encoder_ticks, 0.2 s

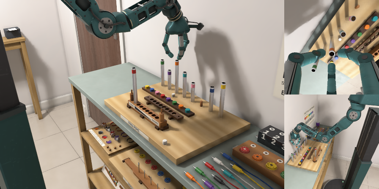R joints 20 30 79 7 -70 169, 585 -169 205, 0 -1 -100, -99 15 0, 31, tips 0 -24 152, 21 12 152, -21 12 152. Torso joints 845. Base. Camera -360 -800 573, 67 60 -44, 65 -76 -5
2274,2395,2942,2132,1257,3968,31,0,-24,152,21,12,152,-21,12,152,845,0,0,2048

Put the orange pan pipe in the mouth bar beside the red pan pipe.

2274,2389,2930,2133,1274,3966,25,0,-19,152,16,9,152,-17,9,152,845,0,0,2048
